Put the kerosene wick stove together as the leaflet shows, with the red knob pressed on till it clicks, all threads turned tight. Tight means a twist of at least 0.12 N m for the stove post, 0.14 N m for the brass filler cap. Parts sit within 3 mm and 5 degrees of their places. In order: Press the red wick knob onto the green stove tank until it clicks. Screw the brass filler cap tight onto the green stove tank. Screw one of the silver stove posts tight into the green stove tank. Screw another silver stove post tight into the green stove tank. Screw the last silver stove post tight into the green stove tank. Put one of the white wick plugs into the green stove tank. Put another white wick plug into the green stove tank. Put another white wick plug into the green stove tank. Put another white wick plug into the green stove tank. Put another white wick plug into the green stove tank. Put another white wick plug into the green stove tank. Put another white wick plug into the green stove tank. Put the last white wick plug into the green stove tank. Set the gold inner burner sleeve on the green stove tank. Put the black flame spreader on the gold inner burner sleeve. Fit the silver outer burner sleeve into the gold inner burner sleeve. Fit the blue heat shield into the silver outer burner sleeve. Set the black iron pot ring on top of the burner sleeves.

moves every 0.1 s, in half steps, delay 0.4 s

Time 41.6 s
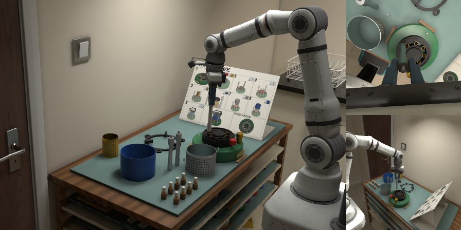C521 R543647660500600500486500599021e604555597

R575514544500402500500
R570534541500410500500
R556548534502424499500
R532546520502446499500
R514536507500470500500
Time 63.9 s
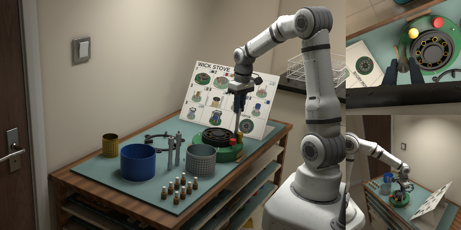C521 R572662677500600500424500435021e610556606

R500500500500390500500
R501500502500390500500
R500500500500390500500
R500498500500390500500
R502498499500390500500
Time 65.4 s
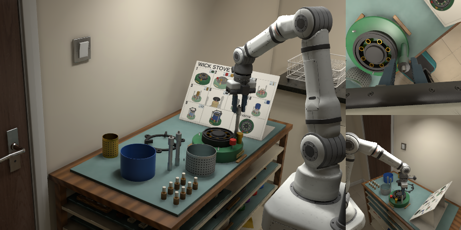C521 R572662677500600499592500540028e610556606

R500500500500390500500
R500498500500390500500
R500498500500390500500
R500500500500390500500
R500500500500390500500
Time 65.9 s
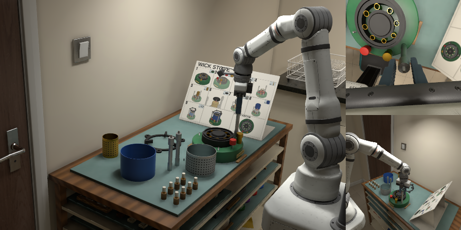C521 R572662677500600500512500599028e610556606

R500500500500390500500
R500500500500390500500
R500500500500390500500
R501500502500398500500
R502498499500436500500
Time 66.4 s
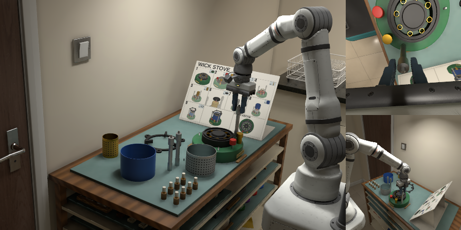C521 R572662677500600500420500560028e610556606

R502498499500476500500
R500500500
hold
R500500500500508500484
R500500500501546502500
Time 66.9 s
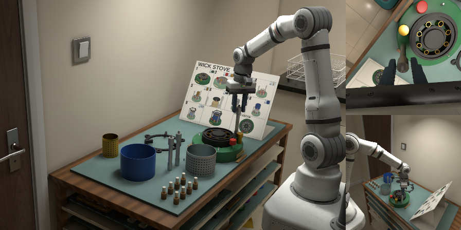C521 R572661677500600500403500475028e610556605

R500500500501586502500
R500500500500602500500
R499500498500606500500
R499500498500606500500
R499500498498606501500
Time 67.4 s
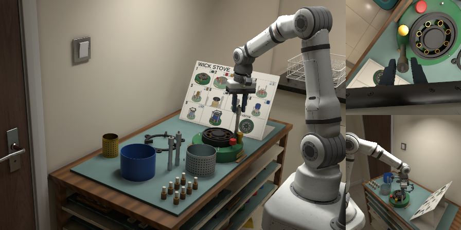C521 R572662677500600500401500487028e610556605

R499500498498606501500
R499500498498606501500
R499500498500606500500
R499500498501606502500
R499500498501606502500
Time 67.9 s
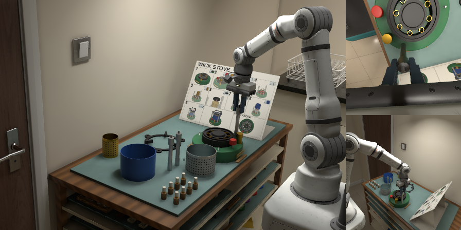C521 R572662677500600500435500576021e610556605

R499500498501606502500
R499500498501606502500
R499500498501606502500
R499500498501606502500
R499500498501606502500
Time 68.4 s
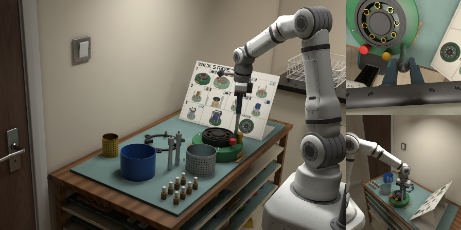C521 R572662677500600500529500596021e610556606

R499500498501608502500
R499500498501608502500
R499500498501606502500
R499500498503606500500
R499500498502606499500
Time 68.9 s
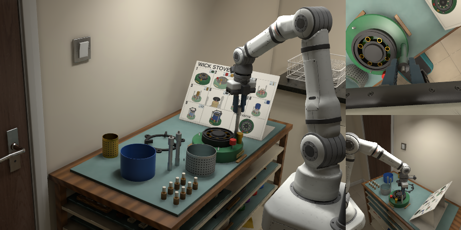C521 R572662677500600499596500527021e610556606

R499500498500606500500
R499500498500606500500
R499500498500606500500
R499500498500606500500
R499500498500606500500
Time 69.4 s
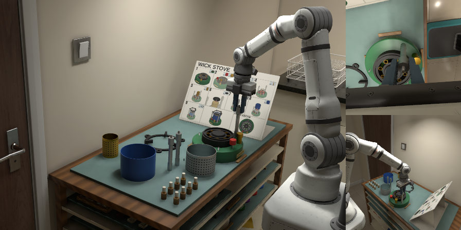C521 R572662677500600500574500433021e610556606

R499500498500606500500
R499500498500600500500
R499500498500562500500
R499500498500522500500
R500500500500496500500
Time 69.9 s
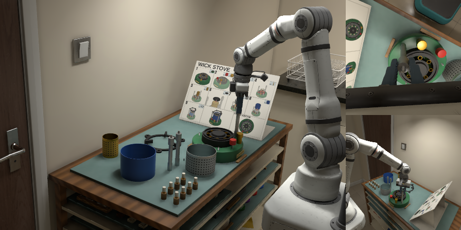C521 R572662677500600500484500401021e610556606

R500500500500492500500
hold
hold
hold
R500500500500524500500
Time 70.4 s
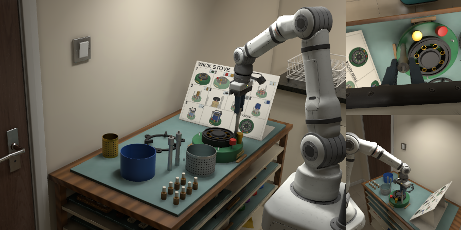C521 R572662677500600500442499419021e610556606

R500500500500546500500
R500500500500536500500
R500500500500516500500
hold
hold
R500500500500502500510
